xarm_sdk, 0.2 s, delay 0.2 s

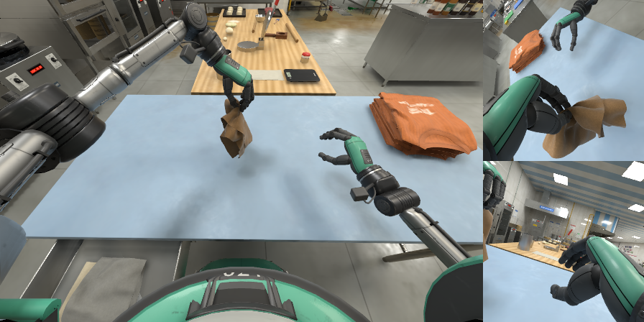R 463 -264 953, 69 42 -59, 67 -6 74, 39, tips 15 19 125, 21 73 126, 4 74 126, -12 74 122, -27 76 109. L 551 10 1038, 0 0 -100, 13 99 0, 1, tips 16 -43 123, 21 -59 125, 4 -57 125, -13 -53 122, -28 -54 109. Base. Head 0 48. Camera 113 0 1333, 61 0 -80, 0 -100 0
right.set_servo_cartesian([462.5, -263.6, 952.8, 128.5, -18.6, 106.9])
right.set_gripper_position(347)
right.move_thumb(15.2, 19.4, 124.5)
right.move_index(21.1, 73.5, 125.8)
right.move_middle(4.4, 73.7, 125.6)
right.move_ring(-12.5, 74.5, 122.0)
right.move_little(-27.5, 76.4, 109.5)
left.set_servo_cartesian([551.2, 9.8, 1037.6, -179.7, -0.2, 172.6])
left.set_gripper_position(5)
left.move_thumb(16.3, -42.5, 122.7)
left.move_index(20.9, -58.6, 125.4)
left.move_middle(4.1, -57.4, 124.9)
left.move_ring(-12.9, -52.8, 121.9)
left.move_little(-27.6, -54.2, 109.5)
base.move(0.0, 0.0, 0.0)
head.move(0.0, 48.0)

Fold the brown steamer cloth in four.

right.set_servo_cartesian([463.1, -236.9, 945.9, 129.5, -29.1, 103.2])
right.set_gripper_position(332)
right.move_thumb(15.2, 20.4, 124.5)
right.move_index(21.1, 72.4, 125.8)
right.move_middle(4.4, 72.7, 125.6)
right.move_ring(-12.5, 74.3, 122.0)
right.move_little(-27.5, 75.4, 109.5)
left.set_servo_cartesian([558.3, 12.7, 1049.7, -179.7, -0.1, 172.6])
left.set_gripper_position(0)
left.move_thumb(17.2, -53.7, 118.4)
left.move_index(20.4, -49.0, 122.1)
left.move_middle(4.4, -54.2, 123.7)
left.move_ring(-12.9, -53.3, 121.8)
base.move(0.1, 0.0, 0.0)
